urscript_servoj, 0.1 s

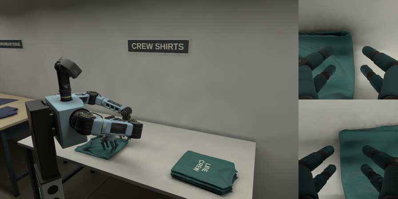R joints 71 14 -99 108 71 -78 -18, 314 47 75, -4 9 -99, -41 91 10, 44, tips 18 -30 131, 19 30 131, -19 30 131, -19 -30 131. L joints 81 28 -102 84 -97 79 -7, 492 127 75, -4 9 -100, 42 -90 -10, 45, tips 19 30 131, 19 -31 131, -19 -30 131, -19 30 131. Torso joints 743. Base. Camera -249 -1229 865, 56 77 -30, 81 -59 -2
servoj([1.2470, 0.2461, -1.7220, 1.8803, 1.2306, -1.3594, -0.3155]) # right
rq_move(154) # right
set_thumb([0.018, -0.030, 0.131]) # right
set_index([0.019, 0.030, 0.131]) # right
set_middle([-0.019, 0.030, 0.131]) # right
set_ring([-0.019, -0.030, 0.131]) # right
servoj([1.4168, 0.4831, -1.7797, 1.4674, -1.6957, 1.3770, -0.1210]) # left
rq_move(153) # left
set_thumb([0.019, 0.030, 0.131]) # left
set_index([0.019, -0.031, 0.131]) # left
set_middle([-0.019, -0.030, 0.131]) # left
set_ring([-0.019, 0.030, 0.131]) # left
set_torso([0.743])
set_base([0.000, 0.000, 0.0000])

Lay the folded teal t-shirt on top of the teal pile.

servoj([1.2209, 0.2346, -1.7551, 1.8546, 1.1871, -1.3322, -0.3216]) # right
rq_move(150) # right
set_index([0.019, 0.031, 0.131]) # right
set_middle([-0.019, 0.031, 0.131]) # right
set_ring([-0.019, -0.031, 0.131]) # right
servoj([1.3830, 0.4815, -1.7948, 1.4435, -1.7163, 1.3418, -0.1244]) # left
rq_move(150) # left
set_thumb([0.019, 0.031, 0.131]) # left
set_middle([-0.019, -0.031, 0.131]) # left
set_ring([-0.019, 0.031, 0.131]) # left
